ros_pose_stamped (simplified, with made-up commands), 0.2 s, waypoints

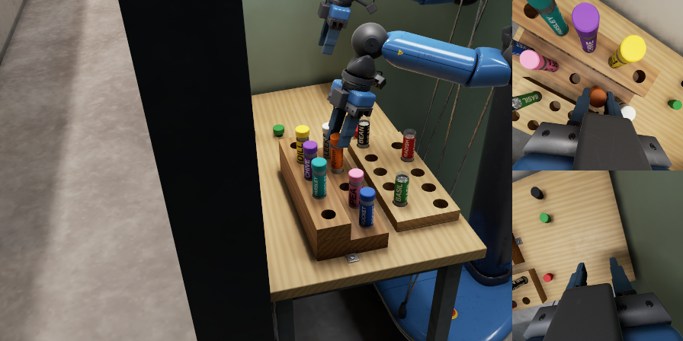R 342 -256 174, 29 -4 -96, -15 -99 0, 44. L 444 130 131, 34 11 -93, 31 -95 0, 29. Base. Camera 808 1117 832, -14 -79 -60, -97 23 -8
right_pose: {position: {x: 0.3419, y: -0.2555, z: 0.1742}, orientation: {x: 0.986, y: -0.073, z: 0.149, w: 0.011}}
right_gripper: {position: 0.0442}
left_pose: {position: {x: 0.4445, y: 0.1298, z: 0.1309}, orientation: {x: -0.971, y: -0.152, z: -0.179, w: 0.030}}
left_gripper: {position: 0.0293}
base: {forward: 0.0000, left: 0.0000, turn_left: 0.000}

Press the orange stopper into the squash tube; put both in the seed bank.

right_pose: {position: {x: 0.3417, y: -0.2557, z: 0.1741}, orientation: {x: 0.986, y: -0.073, z: 0.149, w: 0.011}}
left_pose: {position: {x: 0.4434, y: 0.1306, z: 0.1207}, orientation: {x: -0.971, y: -0.152, z: -0.180, w: 0.029}}
left_gripper: {position: 0.0204}
base: {forward: -0.0001, left: 0.0000, turn_left: 0.000}
